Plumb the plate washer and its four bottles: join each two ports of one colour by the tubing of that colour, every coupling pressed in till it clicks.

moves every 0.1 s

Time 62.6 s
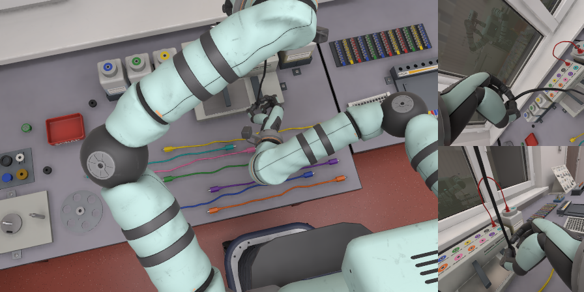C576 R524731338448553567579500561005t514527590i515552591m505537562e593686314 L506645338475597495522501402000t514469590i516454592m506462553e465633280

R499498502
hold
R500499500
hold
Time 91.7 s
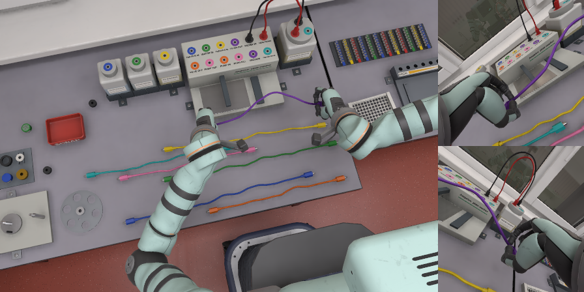C576 R563739342475594523500477597000t515533590i518546591m506538553e640672317 L497739328521597512530505405000t514469590i516455592m506463553e462727240

R480482527504508529500e516532489 L503481540512493475500
R479484525503510528500e510542487 L506484541512492475500
R478487525502511528500e501547486 L507488542512491476500i502509495
R476492524501512528500e492552484 L508493542511490476500
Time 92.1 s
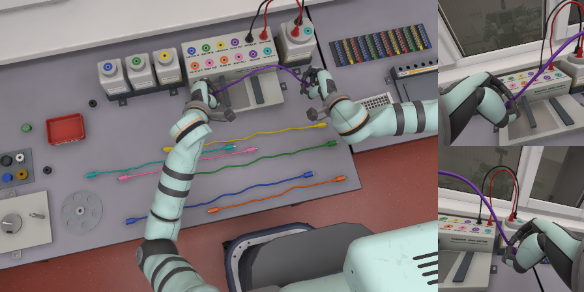C576 R554733352446579530521478595000t514533590i515547591m506538553e644687312 L500733345549582530542508410000t514469590i516455592m506463553e467728245

R475497523500512527500e483556482 L508497542510489476500
R474499524500514526500e472555480 L509500544509488477500
R472500525500515524500e461552478 L511501547508488479500
R472502527499514521500e452543479 L511502548507488483500e528491530
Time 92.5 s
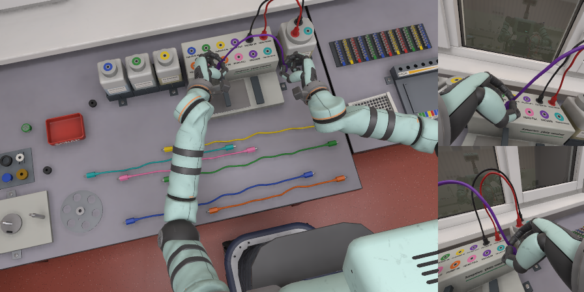C576 R540732366427553544548494587000t514533590i516547591m506538553e633710304 L504731369567553551560501420000t514469590i516455592m506463553e479728255

R472505528498513516500e447532482 L512505547505489486500e521484533
R473506526499509510500e449518488 L515507540503493492500e514480532
R475507523500505505500e455507493 L516508531501496497500e513480529
R478506517e462500497 L517507522500498499500
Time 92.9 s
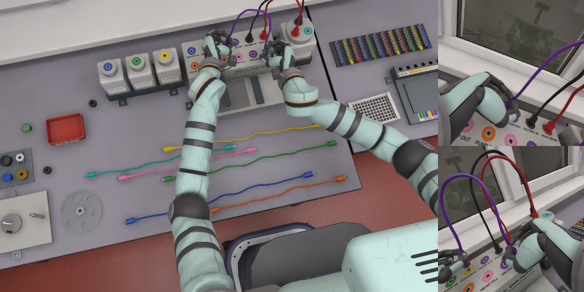C576 R529735378426545551558502581000t514533590i516547591m506538553e613719298 L510734386568543559567497426000t514469590i516455592m506463553e485721268

R481504512500501501500 L518505515
R487503507 L514503508
R492501503 L508502504t502492496i502508495
Rt501507496i501493496 Lt501495498i501505497m500499499
